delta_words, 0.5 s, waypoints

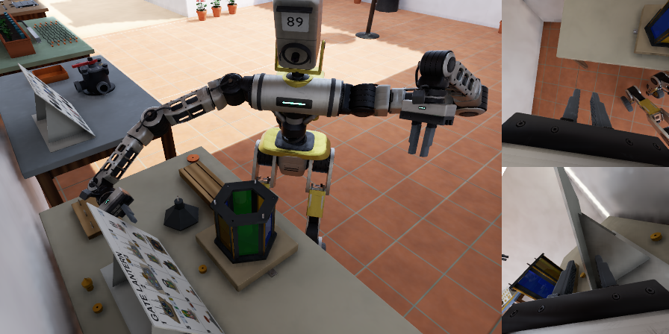R -379 735 666, 64 6 -77, -68 50 -53, 36. L 415 485 679, -9 92 -38, -55 27 79, 20. Base. Camera 873, -1 62 79, 100 1 0

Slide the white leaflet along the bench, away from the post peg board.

R right 0 tipleft 1 close 36 L left 1 tipaway 0 B499500500
